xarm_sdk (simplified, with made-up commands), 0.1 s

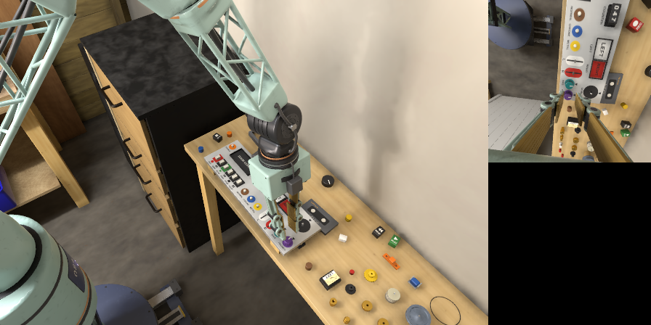R 669 -282 96, 0 -24 -97, 100 1 -1, 31. Base. Camera 331 -625 947, 33 54 -78, 84 -55 -2
arm.set_servo_cartesian([668.9, -282.4, 95.6, -179.6, 13.7, 90.9])
arm.set_gripper_position(148)
base.move(0.0, 0.0, 0.0)

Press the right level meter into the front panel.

arm.set_servo_cartesian([689.6, -231.7, 106.5, -176.8, 11.5, 102.5])
arm.set_gripper_position(278)
base.move(0.2, -0.1, 0.0)
